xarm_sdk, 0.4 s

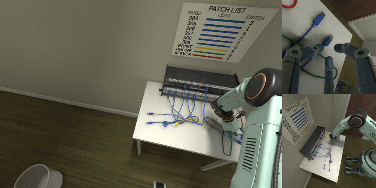R 402 -268 49, -29 -64 -71, -94 4 35, 25, tips 0 -21 146, 17 11 146, -18 10 147. Base. Camera 47 226 758, 61 13 -79, 21 -98 0
arm.set_servo_cartesian([401.6, -267.6, 48.9, 153.6, -37.8, -75.3])
arm.set_gripper_position(150)
arm.move_thumb(0.0, -20.6, 146.1)
arm.move_index(17.4, 10.6, 146.4)
arm.move_middle(-17.9, 10.5, 146.7)
base.move(0.0, 0.0, 0.0)

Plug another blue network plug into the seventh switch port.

arm.set_servo_cartesian([391.3, -293.7, 27.1, 153.6, -37.8, -73.3])
arm.set_gripper_position(153)
arm.move_thumb(0.0, -21.2, 146.3)
arm.move_index(17.4, 10.7, 146.4)
arm.move_middle(-18.1, 10.5, 146.5)
base.move(0.2, -0.1, 0.0)
